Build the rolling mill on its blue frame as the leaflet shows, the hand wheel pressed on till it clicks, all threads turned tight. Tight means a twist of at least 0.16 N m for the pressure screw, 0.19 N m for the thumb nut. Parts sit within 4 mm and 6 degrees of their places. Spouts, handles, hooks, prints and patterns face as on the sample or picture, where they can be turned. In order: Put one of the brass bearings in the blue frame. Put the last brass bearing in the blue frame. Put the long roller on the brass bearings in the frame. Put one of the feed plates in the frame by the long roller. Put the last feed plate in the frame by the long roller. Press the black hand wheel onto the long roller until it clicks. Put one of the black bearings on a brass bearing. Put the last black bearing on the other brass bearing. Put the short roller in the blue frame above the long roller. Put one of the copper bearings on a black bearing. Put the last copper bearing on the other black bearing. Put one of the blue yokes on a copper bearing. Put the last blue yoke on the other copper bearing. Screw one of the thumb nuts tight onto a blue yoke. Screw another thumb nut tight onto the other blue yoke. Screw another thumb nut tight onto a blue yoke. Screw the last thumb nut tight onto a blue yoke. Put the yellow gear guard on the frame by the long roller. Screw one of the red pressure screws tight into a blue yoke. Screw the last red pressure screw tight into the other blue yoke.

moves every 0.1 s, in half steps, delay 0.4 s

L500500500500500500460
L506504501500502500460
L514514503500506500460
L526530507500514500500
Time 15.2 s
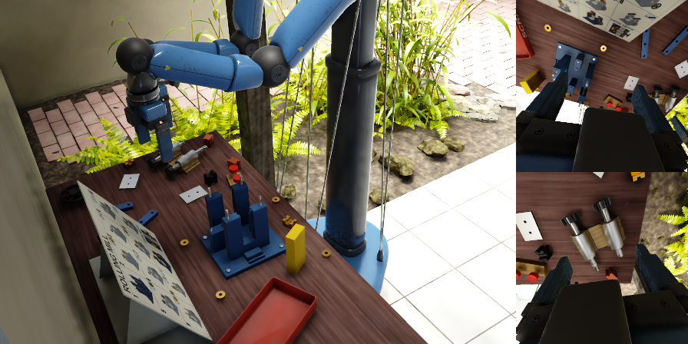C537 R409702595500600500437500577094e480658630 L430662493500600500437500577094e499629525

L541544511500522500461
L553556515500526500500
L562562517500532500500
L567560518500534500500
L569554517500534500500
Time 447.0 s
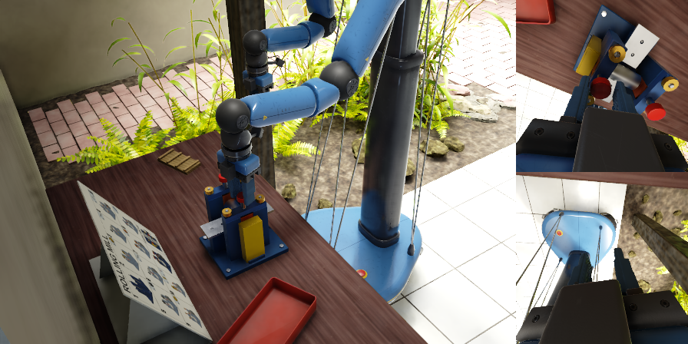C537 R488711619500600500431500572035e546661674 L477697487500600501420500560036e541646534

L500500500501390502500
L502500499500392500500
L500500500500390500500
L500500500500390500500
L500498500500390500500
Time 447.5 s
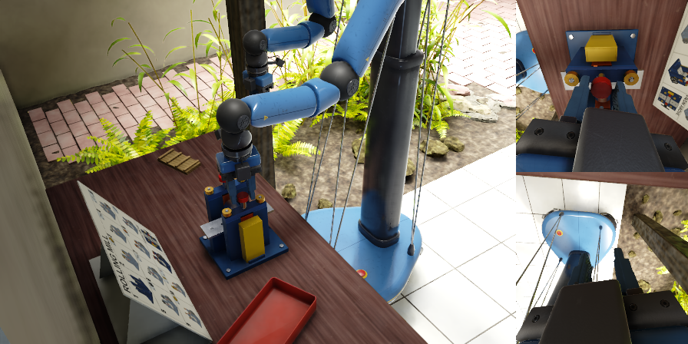C537 R488711619500600500431500572035e546661674 L477697487499600501408500460036e541646535

L501498502500390500500
L501500502500398500494
L500500500500434500500
L500500500500472500500
hold
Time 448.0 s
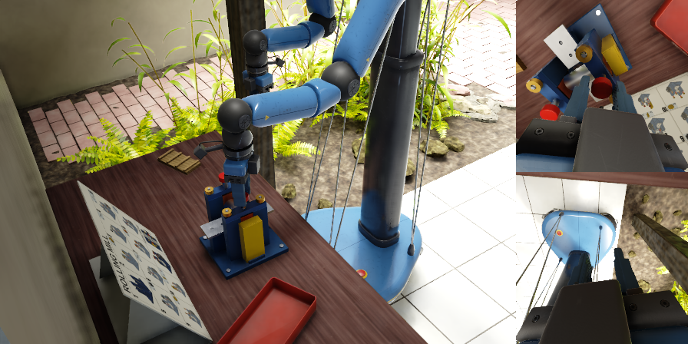C537 R488711619500600500431500572035e546661674 L477697487498600500488500401036e542646535

L501500502500500500494
hold
hold
hold
L501500502500500500494
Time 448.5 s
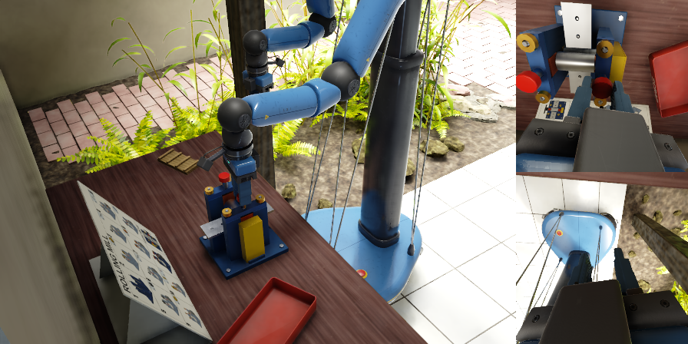C537 R488711619500600500431500572035e546661674 L477697487499600499539500408030e542647535

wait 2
L501500502500546500500
L499500503500594500500
L501500502500610500500
L501500502500608500500
L501500502500610500500
L501500502500610500500
L501500502499610498500
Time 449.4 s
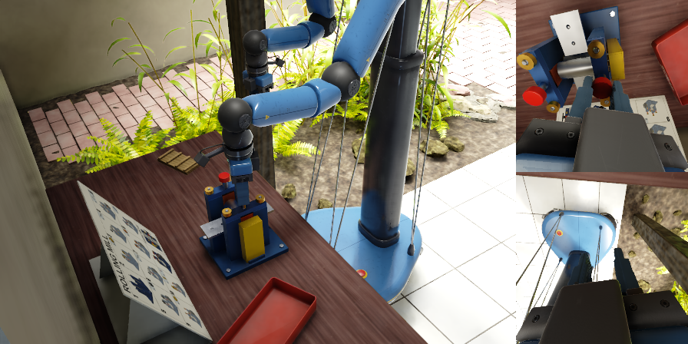C537 R488711619500600500431500572035e546661674 L477697487498600499505499400028e542647535

L500500500499610498500
L500500500500610500500
L500500500500610500500
L500500500500610500500
L500500500500610500500
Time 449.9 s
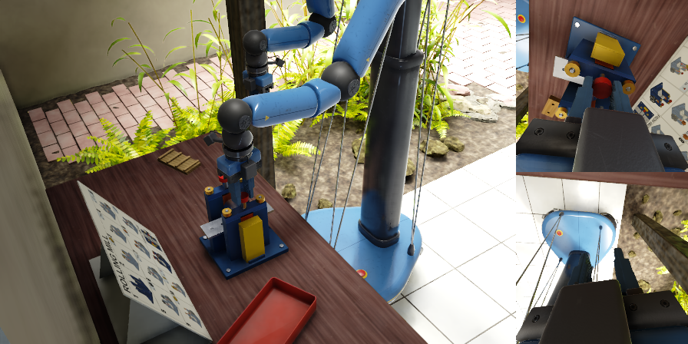C537 R488711619500600500431500572035e546661674 L477697487499600501416500445028e542646535

L500500500500610500500
L500500500500610500500
L498500501500610500500
L498500501500610500500
L498500501500610500500
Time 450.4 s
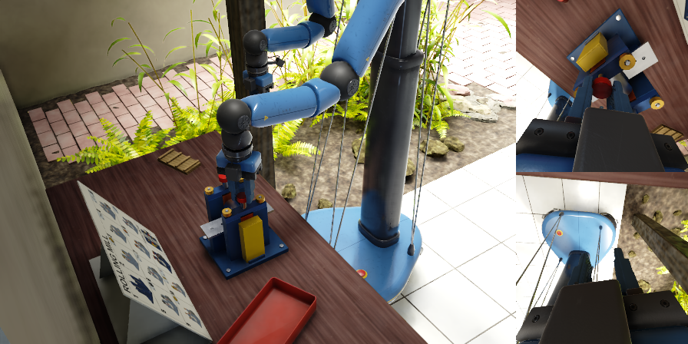C537 R488711619500600500431500572035e546661674 L478697487500600501410500545028e541646534

L498500501500610500500
L498500501498610501500
L498500501498610501500
L498500501498610501500
L498500501498610501500
